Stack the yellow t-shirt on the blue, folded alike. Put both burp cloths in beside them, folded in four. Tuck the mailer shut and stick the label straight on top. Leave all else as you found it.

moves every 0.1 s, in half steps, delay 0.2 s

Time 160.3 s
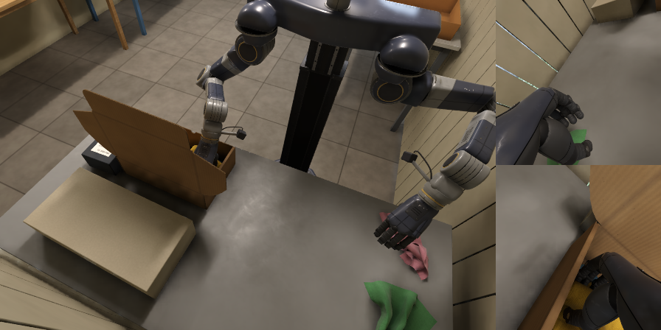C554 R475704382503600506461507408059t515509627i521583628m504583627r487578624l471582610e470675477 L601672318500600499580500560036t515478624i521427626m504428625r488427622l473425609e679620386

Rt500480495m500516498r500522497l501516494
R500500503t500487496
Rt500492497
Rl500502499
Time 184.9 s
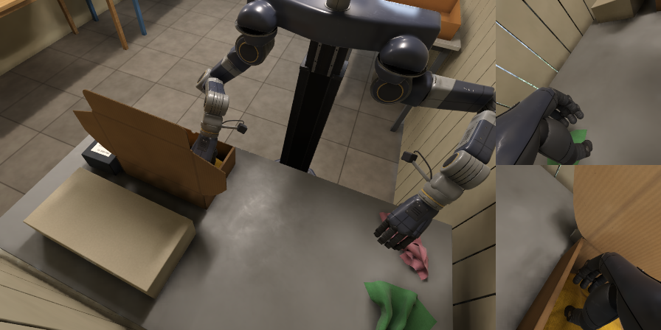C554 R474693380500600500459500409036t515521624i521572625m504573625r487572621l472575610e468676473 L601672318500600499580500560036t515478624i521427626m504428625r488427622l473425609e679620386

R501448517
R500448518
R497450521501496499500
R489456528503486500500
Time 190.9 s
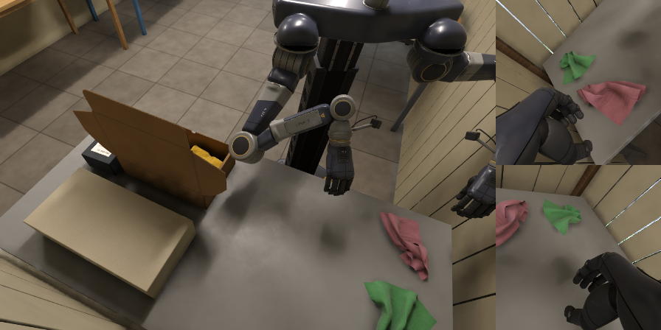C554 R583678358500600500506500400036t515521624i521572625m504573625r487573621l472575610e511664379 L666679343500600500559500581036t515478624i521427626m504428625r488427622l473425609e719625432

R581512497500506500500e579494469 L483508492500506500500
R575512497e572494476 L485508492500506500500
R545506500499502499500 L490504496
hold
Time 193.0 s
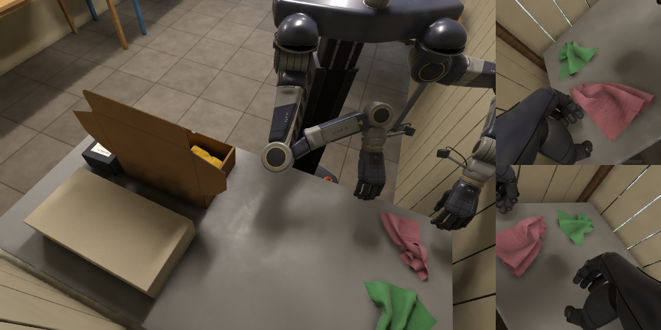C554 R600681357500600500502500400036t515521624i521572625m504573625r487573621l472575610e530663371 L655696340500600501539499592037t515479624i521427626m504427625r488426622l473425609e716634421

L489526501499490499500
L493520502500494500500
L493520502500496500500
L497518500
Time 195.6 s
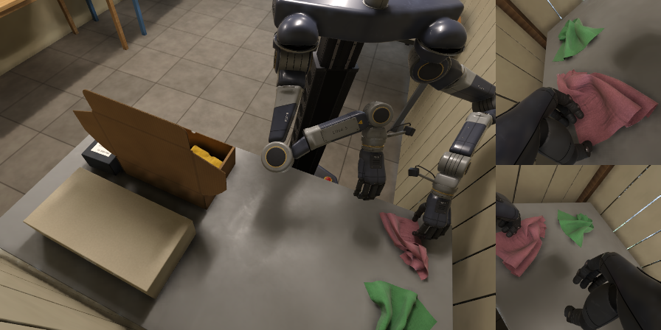C554 R600681357500600500502500400036t515521624i521572625m504573625r487573621l472575610e530663371 L651712339500600500524500597035t515479624i521429625m504429625r488429622l473427609e712648421

L499504501t500496500i500504500m500504500r500506500l500505500
Lt500496500i500504500m500504500r500506500l500505500
Lt500495500i500504500m500504500r500506500l500505500
L500506503t500495500i500504500m500504500r500506500l500505500
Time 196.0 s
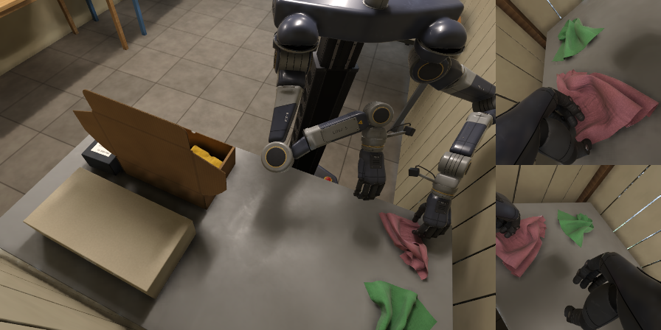C554 R600681357500600500502500400036t515521624i521572625m504573625r487573621l472575610e530663371 L651712339500600500524500597025t515475624i521434625m504435625r488438622l472435609e712648420

Lt500494500i500504500m500504500r500506499l500505500
Lt500494499i500504500m500504500r500506499l500505500
L500504500t500493499i500504500m500504500r500506500l500505500
Li500504500m500504500l500505500
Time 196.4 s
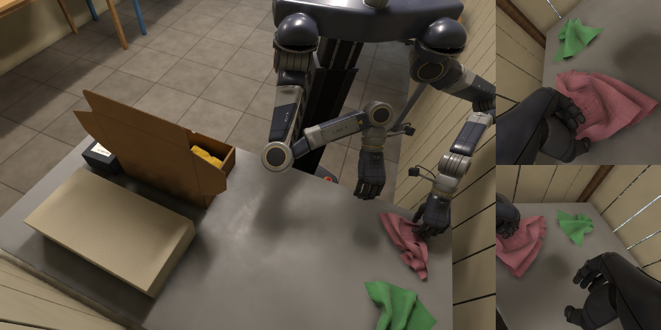C554 R600681357500600500502500400036t515521624i521572625m504573625r487573621l472575610e530663371 L651712339500600500524500597019t515473625i521438625m504439625r487445622l472440609e712647420

Lt500495500i500504500m500504500r500505500l500505500
Lt500496500i500504500m500504500r500504500l500505500
L499504504t500496500i500504500m500504500l500505500
Lt500495500i500504500m500504500
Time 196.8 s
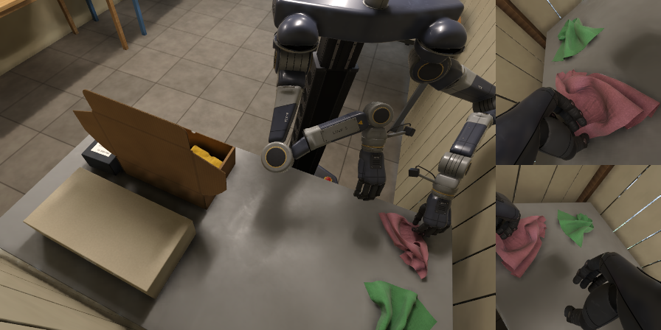C554 R600681357500600500502500400036t515521624i521572625m504573625r487573621l472575610e530663371 L651712339500600500524500597007t515466624i521444625m504444625r487451622l472447609e712648420

Lt500495500i500504500m500504500
Lt500494500i500504500m500505500
Lt500493499i500505499m500505500
Lt500492499i500505499
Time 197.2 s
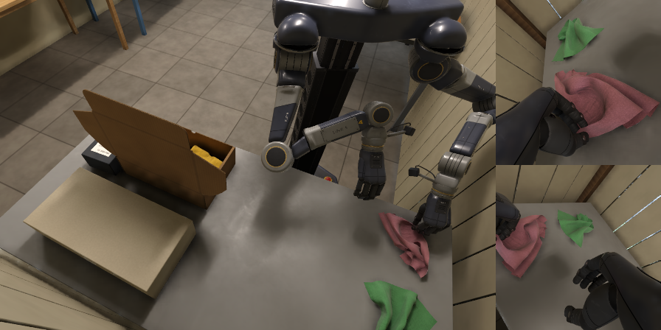C554 R600681357500600500502500400036t515521624i521572625m504573625r487573621l472575610e530663371 L651712339500600500524500597000t515464625i521449625m504450625r487453622l472451609e712648420

Lt501491499
Lt501488497i499504499m500503499
L501504501t503474490i498512495m501507496
Lt505462481i497519491m501511494
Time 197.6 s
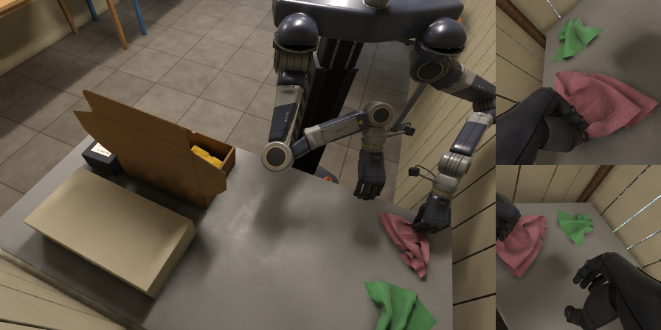C554 R600681357500600500502500400036t515521624i521572625m504573625r487573621l472575610e530663371 L651712339500600500524500597000t514463626i522450626m504452626r487453622l472451609e712647420

Lt505459478i497522490m501511494
hold
hold
hold
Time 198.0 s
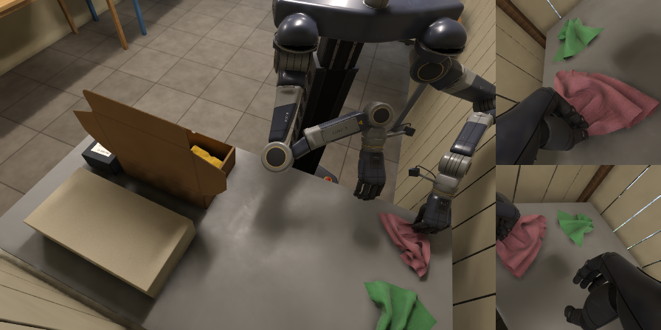C554 R600681357500600500502500400036t515521624i521572625m504573625r487573621l472575610e530663371 L651712339500600500524500597000t515460625i522449626m505452626r487453622l472451609e712647420

L500504503
Lt506461479
hold
hold
L500506503
hold
L500504503
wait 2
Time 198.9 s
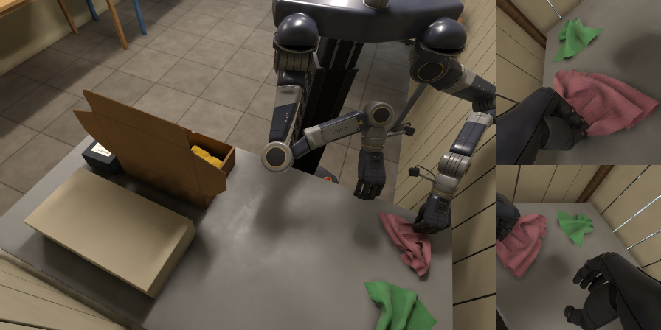C554 R600681357500600500502500400036t515521624i521572625m504573625r487573621l472575610e530663371 L651712339500600500524500597000t514460625i521450626m505452626r487453622l472451609e712648420

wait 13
R492500503500498500500 L497488503
R483500507500496500500 L497472503
R479500508500496500500 L497462503
R479500508500496500500 L495460506
R479502508500496500500 L496460504500498500500
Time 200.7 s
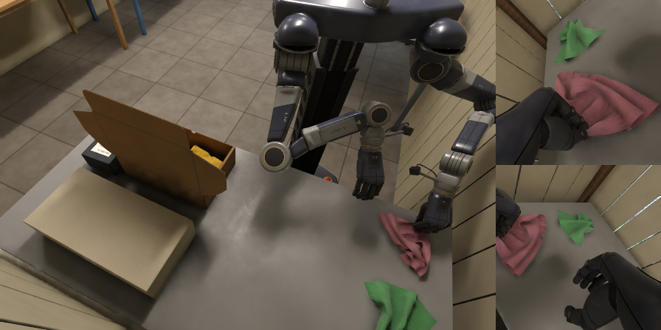C554 R598681358500600500505500400036t515521624i521572625m504573625r487573621l472575610e527664372 L651707339500600500524500597000t514460625i521450626m505452626r487453622l472451609e713645420

R481502507500496500500 L495460503
R482502505500496500500 L495460503
R485502505500496500500 L490462505e507476490
R485502505500496500500 L489462506
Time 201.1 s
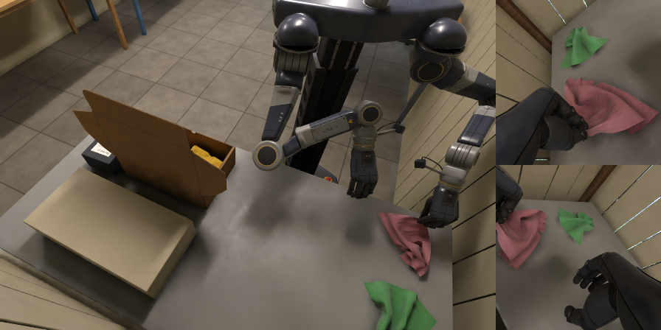C554 R594682359500600500508500400036t515521624i521572625m504573625r487573621l472575610e522665374 L650698340500600500523500597000t514460625i521450626m505452626r487453622l472451609e714641419

R485502505500496500500 L489460506
R486502506 L491462508
R485502505500496500500 L489462506
R485502505 L489460506
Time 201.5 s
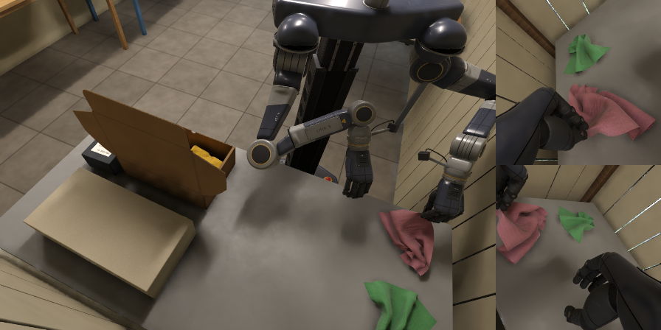C554 R591683359500600500510500401036t515521624i521572625m504573625r487573621l472575610e518666376 L648691341500600500523500597000t514460625i521450626m505452626r487453622l472451609e715637417

R485502505500496500500 L489460506
R485502505500496500500 L491462508e502474489
R486502506 L491462508
R489502506500496500500e481498507 L489462506
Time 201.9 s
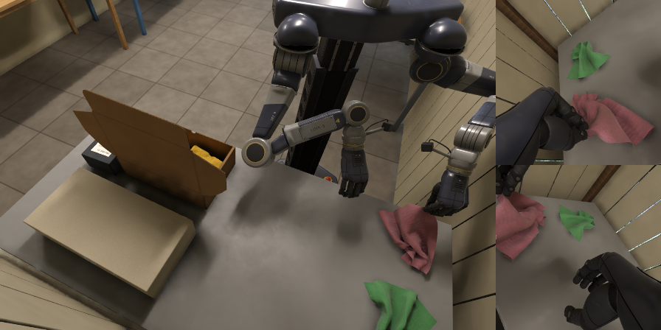C554 R588683360500600500513500401036t515521624i521572625m504573625r487573621l472575610e514667379 L646682342500600500523500597000t514460625i521450626m505452626r487453622l472451609e716632415

R490502505e479498505 L489464506
R490502502500496500500 L489466509
R490502505 L489466509
R490502505500498500500 L489466506
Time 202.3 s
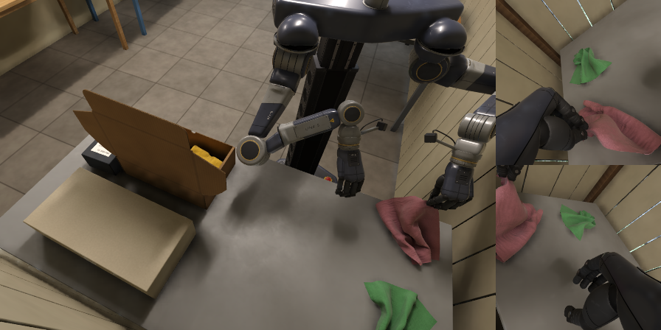C554 R585684361500600500516500401036t515521624i521572625m504573625r487573621l472575610e511666380 L644673343500600500523500597000t514460625i521450626m505452626r487453622l472451609e716628413

R492502503499496499500 L489466506
R492502503 L489466509
R490502505500498500500 L489468509
L493480505e498484493
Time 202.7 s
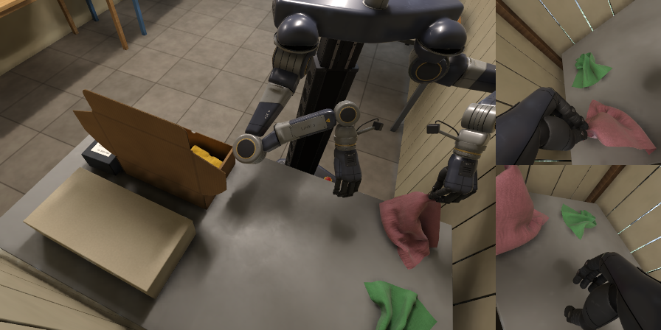C554 R584685361500600500519500402036t515521624i521572625m504573625r487573621l472575610e508667383 L642667344500600500523500597000t514460625i521450626m505452626r487453622l472451609e715624411

Le500488497
R499500501
hold
hold
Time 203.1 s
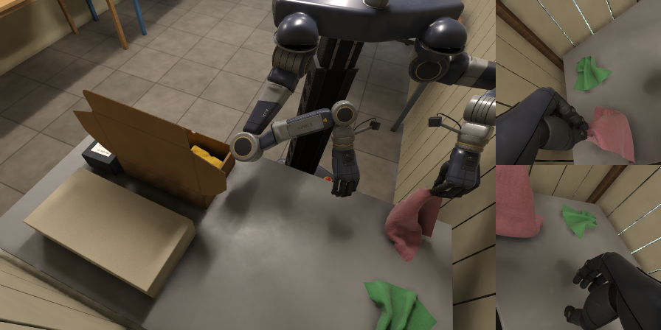C554 R583685362500600500519500402036t515521624i521572625m504573625r487573621l472575610e507667383 L641664345500600500523500597000t514460625i521450626m505452626r487453622l472451609e715621410

hold
hold
hold
hold
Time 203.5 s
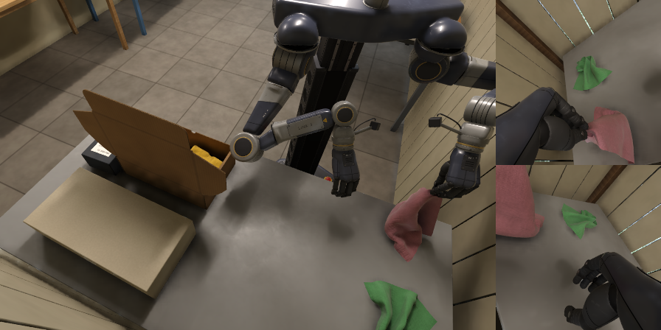C554 R583685362500600500519500402036t515521624i521572625m504573625r487573621l472575610e507667383 L641664345500600500523500597000t514460625i521450626m505452626r487453622l472451609e715621410

hold
hold
hold
hold
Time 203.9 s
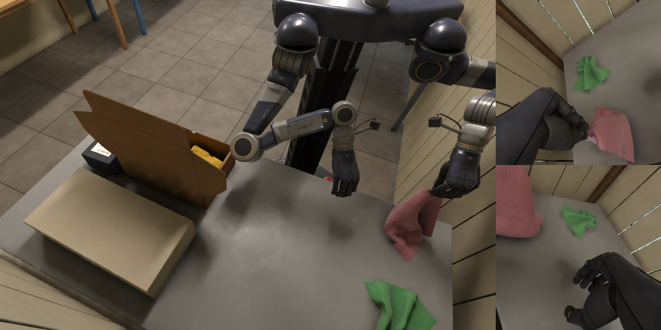C554 R583685362500600500519500402036t515521624i521572625m504573625r487573621l472575610e507667383 L641664345500600500523500597000t514460625i521450626m505452626r487453622l472451609e715621410

hold
hold
L497488500500494500500
L494476497500486500500
L493472496499482499500
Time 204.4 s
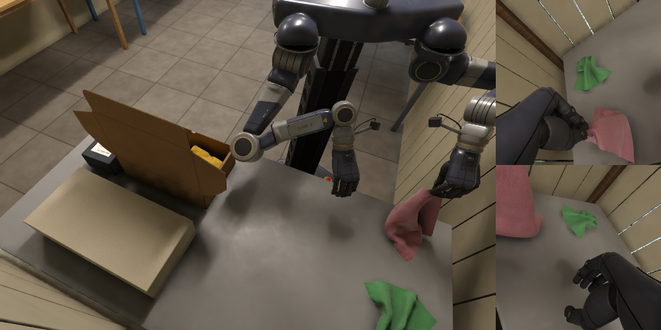C554 R583685362500600500519500402036t515521624i521572625m504573625r487573621l472575610e507667383 L641662345500600500520500598000t514460625i521450626m505452626r487453622l472451609e715621410

L490472496499482499500
L491472498500482500500
L493474496500484500500
L496484499500490500500
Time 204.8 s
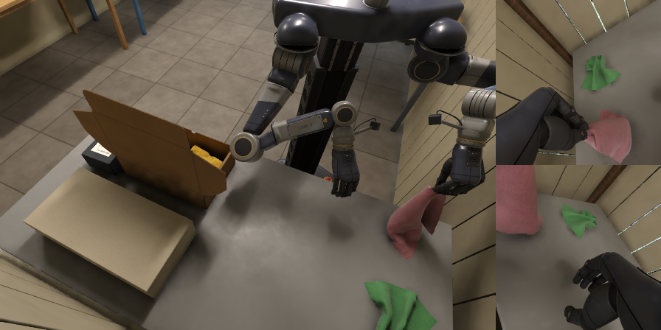C554 R583685362500600500519500402036t515521624i521572625m504573625r487573621l472575610e507667383 L640657343500600500508500600000t514460625i521450626m505452626r487453622l472451609e713616404

hold
hold
hold
hold
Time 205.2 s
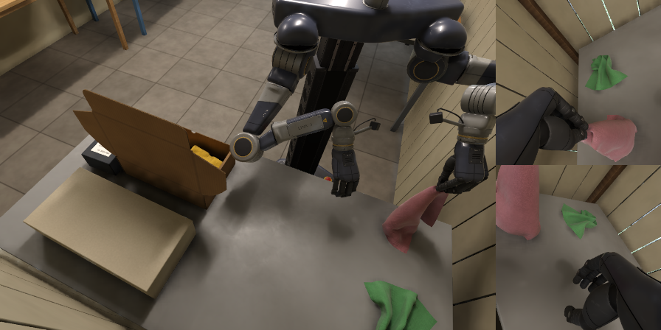C554 R583685362500600500519500402036t515521624i521572625m504573625r487573621l472575610e507667383 L639655343500600500503500600000t514459625i521449626m505452626r487453622l472451609e712614402

hold
L497500503
hold
hold
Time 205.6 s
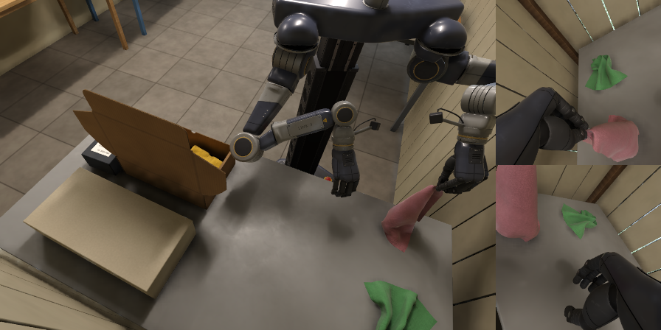C554 R583685362500600500519500402036t515521624i521572625m504573625r487573621l472575610e507667383 L639655343500600500503500600000t514459625i521449626m505452626r487453622l472451609e712614402

hold
hold
hold
B500500495
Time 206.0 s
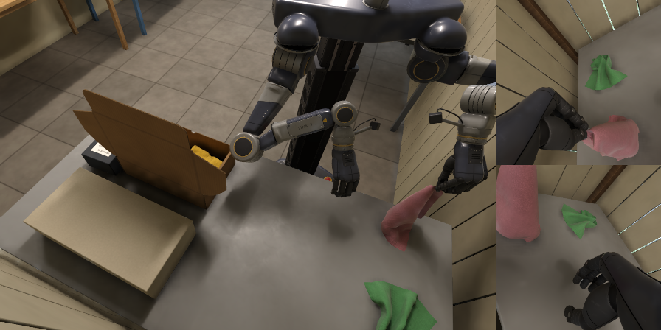C554 R583685362500600500519500402036t515521624i521572625m504573625r487573621l472575610e507667383 L639655343500600500503500600000t514459625i521449626m505452626r487453622l472451609e712614402

B499499482
B497497466
B495496452
B495495442
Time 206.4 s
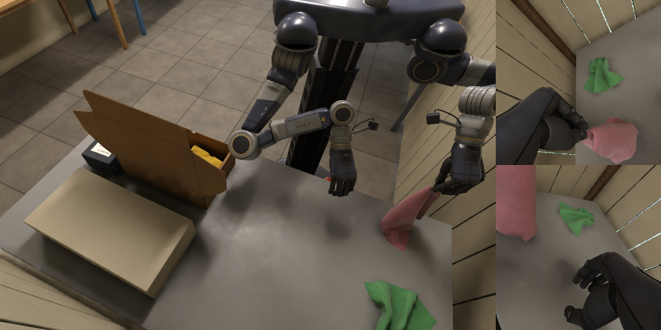C554 R576685363500600500512500401036t515521624i521572625m504573625r487573621l472575610e503667388 L631655341499600500510500599000t514459625i521449626m505452626r487453622l472451609e708614396

B495495435
B494494432
B494494433
B495495438
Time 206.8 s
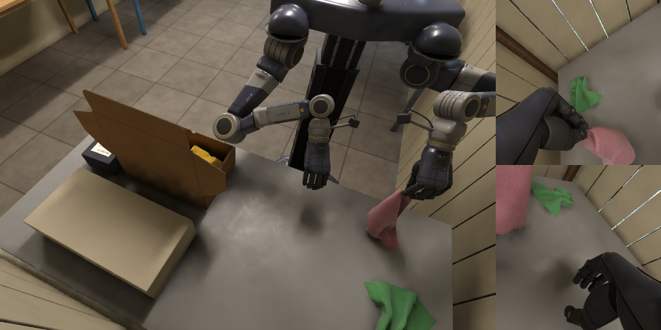C554 R556685371500600500492500400036t515521624i521572625m504573625r487573621l472575610e490667409 L604655338500600500530500595000t514459625i521449626m505452626r487453622l472451609e693614377

B495496446
B496497458
B498498473
B499499488
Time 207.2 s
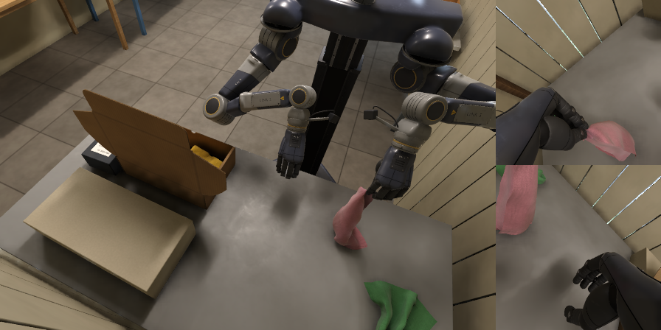C554 R542685379500600500477500403036t515521624i521572625m504573625r487573621l472575610e482667429 L585655339500600500544500590000t513458625i521450626m505451626r487453622l472451609e677614363

hold
hold
hold
hold
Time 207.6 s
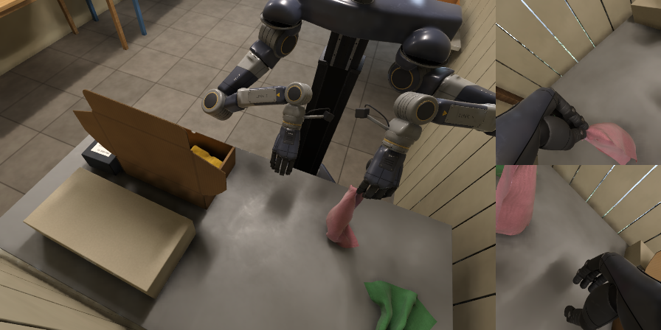C554 R541685380500600500476500403036t515521624i521572625m504573625r487573621l472575610e481667432 L584655339500600500545500589000t513458624i521450626m505451626r487453622l472451609e675614361

hold
hold
hold
hold
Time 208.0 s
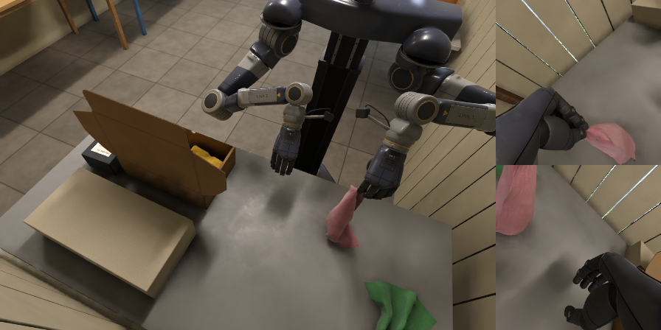C554 R541685380500600500476500403036t515521624i521572625m504573625r487573621l472575610e481667432 L584655339500600500545500589000t513458624i521450626m505451626r487453622l472451609e675614361

hold
hold
hold
hold
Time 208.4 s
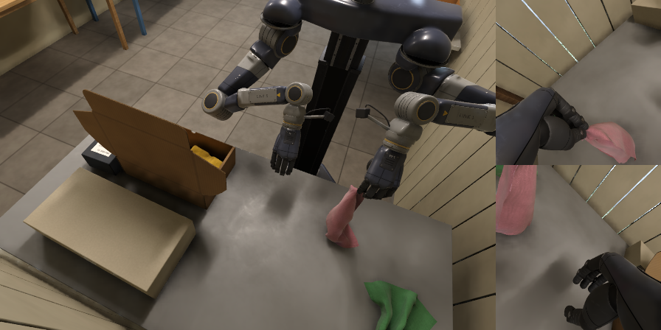C554 R541685380500600500476500403036t515521624i521572625m504573625r487573621l472575610e481667432 L584655339500600500545500589000t513458624i521450626m505451626r487453622l472451609e675614361

R504500498 L515502495
R510500495 L532506488500502500500
R512498495 L540508485
R512498495 L540508485500504500500
R511500494500498500500 L539508487
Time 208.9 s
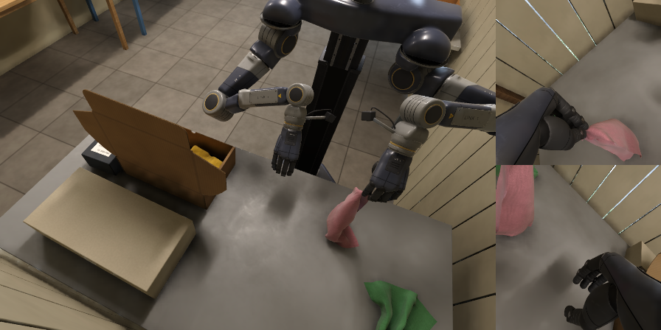C554 R543685378500600500476500403036t515521624i521572625m504573625r487573621l472575610e483667430 L591657336500600500546500589000t513458624i521450626m505451626r487453622l472451609e680617366

R511500494 L536508487499502499500e532510534
R511498494 L535510488499502499500
R514498494 L533514487500504500500
R515500492500498500500 L532516488500506500500
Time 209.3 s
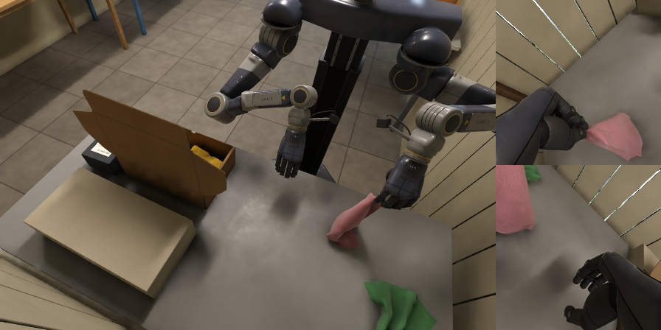C554 R546685377500600500476500403036t515521624i521572625m504573625r487573621l472575610e484666427 L599659333500600500549500587000t513458624i521450626m505451626r487453622l472451609e687620374

R517500493 L533516490
R515500495499498499500 L533516490500504500500
R514498494499498499500 L533516490500504500500
R515498492500498500500 L531516490500504500500e514514529
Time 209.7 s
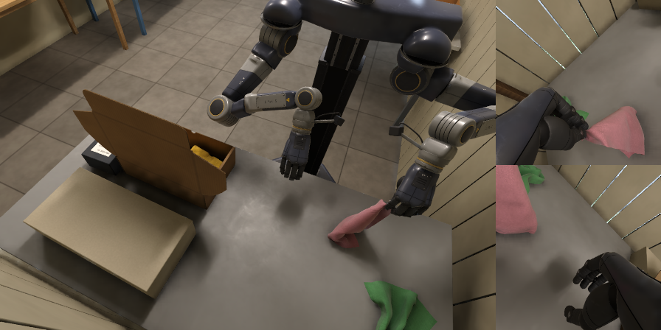C554 R549685375500600500478500402036t515521624i521572625m504573625r487573621l472575610e487666423 L607663330500600500552500586000t513458624i521450626m505451626r487453622l472451609e691625381

R515500492 L531516490500506500500e514510529
R514500494500498500500 L533516490e513510528
R514498494 L533518490499504499500
R515498492499498499500 L531518490497504500500
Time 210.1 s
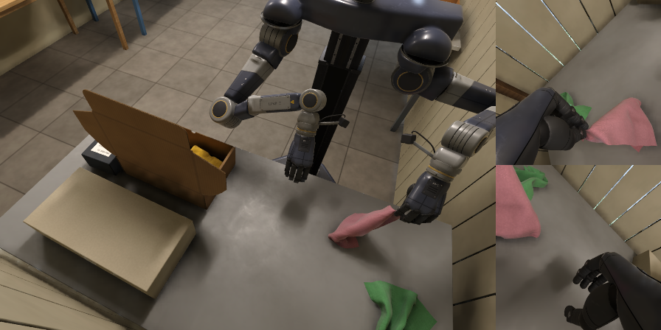C554 R553685372500600501479501402036t515521624i521572625m504573625r487573621l472575610e489666420 L614667327500600500554500584000t513458624i521450626m505451626r487453622l472451609e694628388

R515500492 L526520491500504500500
R515502495500498500500 L525522493500504500500
R515502495e508490485 L526522491500504500500
R517500493 L526522491500504500500
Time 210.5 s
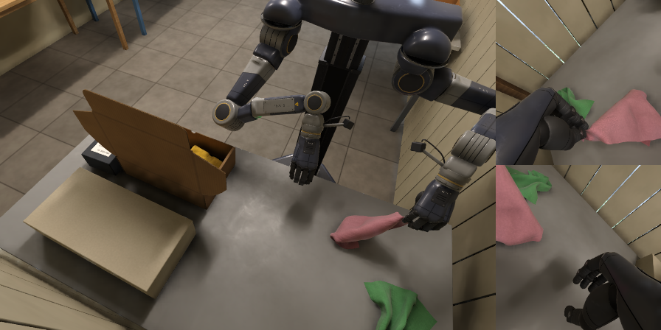C554 R556685371500600500480500402036t515521624i521572625m504573625r487573621l472575610e492665417 L619672325500600500557500582000t513458624i521450626m505451626r487453622l472451609e696632393

R515500492499498501500 L526522491500504500500
R514502494 L526520491500504500500
R514500494499498499500 L526520491500504500500
R515500492 L526522491499504499500
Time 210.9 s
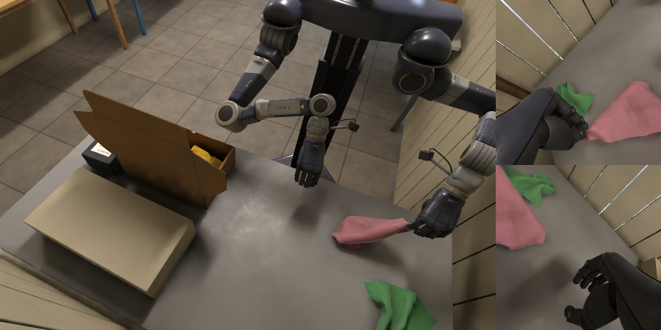C554 R560686368500600500482500402036t515521624i521572625m504573625r487573621l472575610e494664414 L626677322500600500560500580000t513458624i521450626m505451627r487453622l472451609e697636397

R515500492 L528522493e502506513
R515500495500498500500 L528522493500504500500
R517502493 L526522491
R522502490 L526524491500504500500
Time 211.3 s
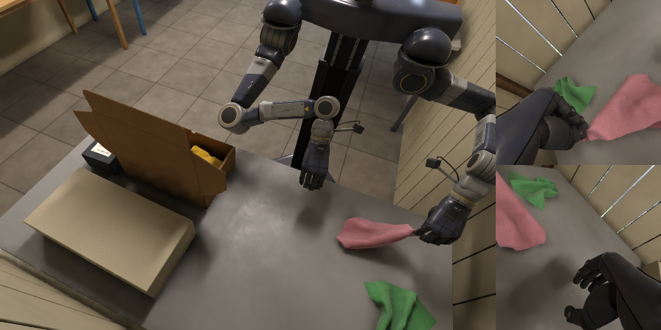C554 R564686366500600500483500401036t515521624i521572625m504573625r487573621l472575610e497664412 L633683319500600500562500578000t513458624i521450626m505451627r487453622l472451609e697638400

R526502489 L526526491
R528502487500498500500 L525528493500504500500
R529502486 L524528494
R529500486 L525530493497504500500
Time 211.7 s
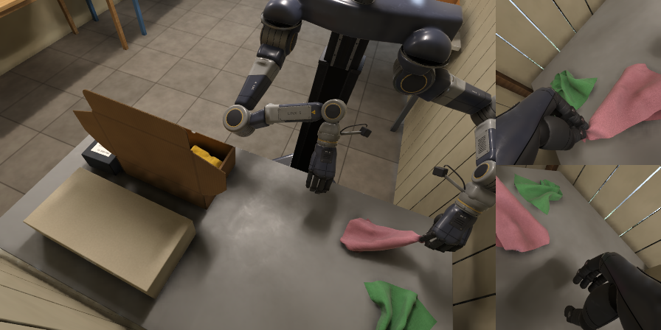C554 R569687363500600500484500401036t515521624i521572625m504573625r487573621l472575610e502663408 L638688318500600501564499577000t513458624i521450626m505451627r487453622l472451609e696642402

R528500487499498499500e519488482 L525530493
R528502487 L525528493500502500500
R526502489 L522524493500504500500
R517500493 L514514496e498502496
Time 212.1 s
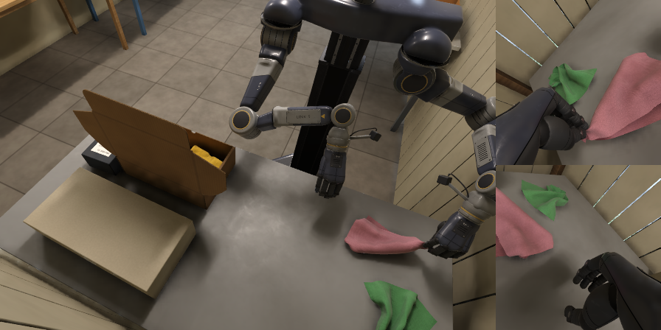C554 R576687360500600500485500401036t515521624i521572625m504573625r487573621l472575610e507661404 L644695315500600500565500576000t513458624i521450626m505451627r487453622l472451609e695646404

hold
L499498501
hold
hold
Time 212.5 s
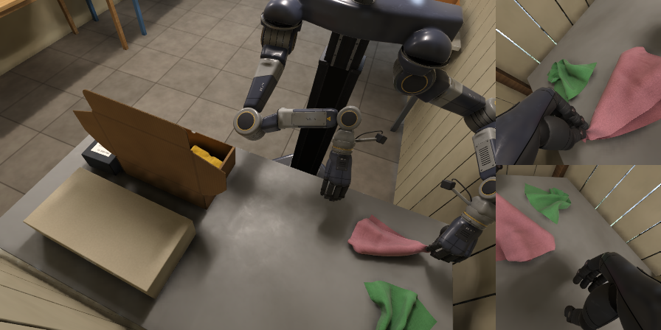C554 R578687359500600500485500401036t515521624i521572625m504573625r487573621l472575610e509660403 L646697315500600500566500575000t513458624i521450626m505451627r487453622l472451609e695646404

hold
hold
hold
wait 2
R528506493500484500500 L500502503500504500500
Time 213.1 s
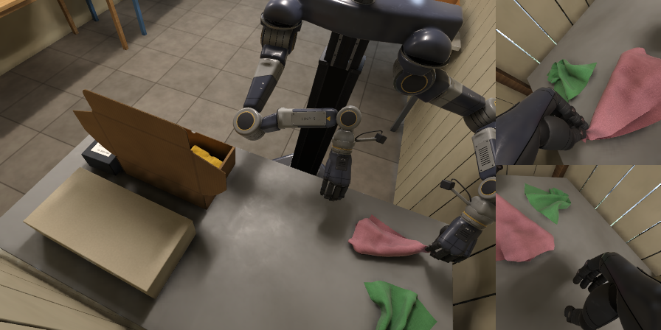C554 R578687359500600500485500401036t515521624i521572625m504573625r487573621l472575610e509660403 L646697315500600500566500575000t513458624i521450626m505451627r487453622l472451609e695646404

R559514483500470500500 L500506503500506500500
R570516479500466500500e530484481 L500506500500508500500
R570516479500466500500e530482481 L500506500500508500500
R568516478499466499500e532486483 L500506503500508500500
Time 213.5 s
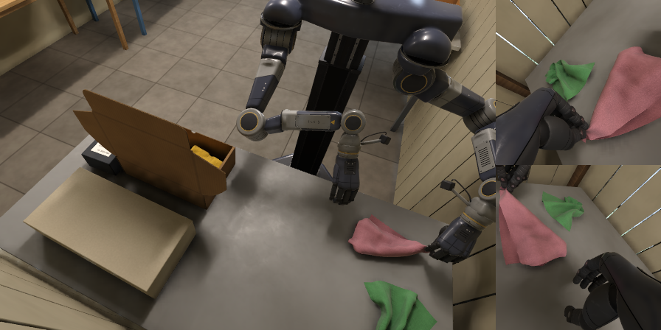C554 R588690355500600501503501400036t515521624i521572625m504573625r487573621l472575610e513659400 L646699314500600500569500572000t513458624i521450626m505451627r487453622l472451609e695647403

R568516478499466499500 L500506503500508500500
R568514481499466499500 L499506501499508499500
R566516481499466499500 L500506500499508499500
R553524483499470499500 L500508500500508500500
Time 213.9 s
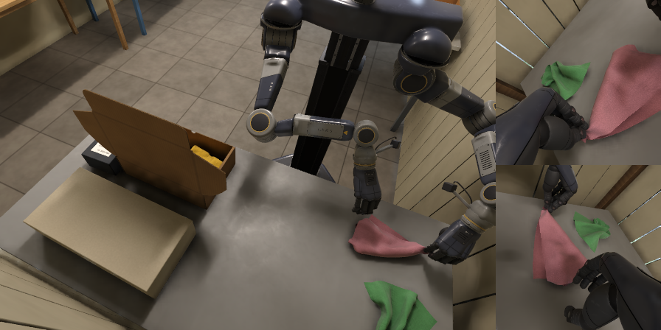C554 R603694350499600500528501404036t515521624i521572625m504573625r487573621l472575610e521656397 L646701314500600500574500568000t512458624i521450626m505451627r487453622l472451609e694648402

R539528487499472499500 L499510501500508500500
R532532488499474499500 L500510503500508500500
R533532490499474499500e520496496 L500510503500508500500
R533532490500474500500e522494496 L501510501500508500500
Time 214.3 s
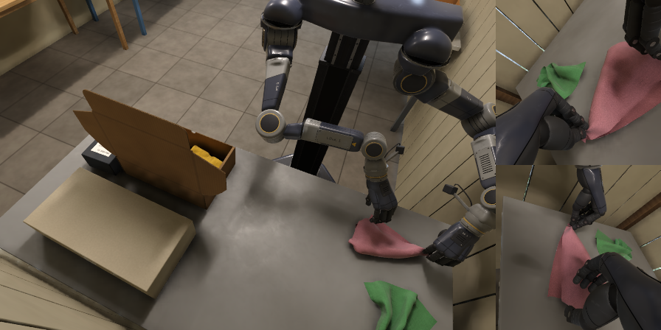C554 R614701346499600500551500414036t515521624i521572625m504573625r487573621l472575610e526656396 L646703314500600500578500562000t512458624i521450626m505451627r487453622l472451609e693649401

R529528488499478499500e524496497 L500510500500506500500
R517516493499486499500 L499506501500504500500
hold
hold
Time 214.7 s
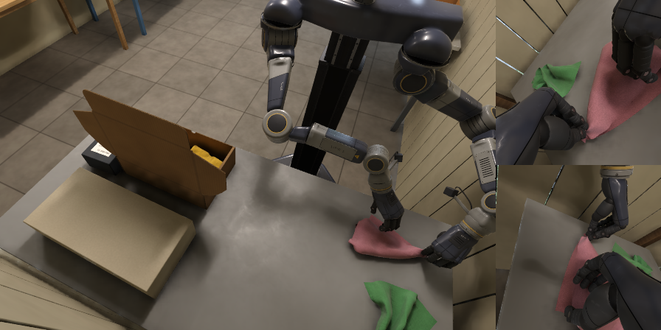C554 R620706344499600500562500422036t515521624i521572625m504573625r487573621l472575610e531654395 L647705314500600500580500559000t512458624i521450626m505451627r487453622l472451609e692650400

hold
hold
hold
R503504505500490500500
R507510507500480500500
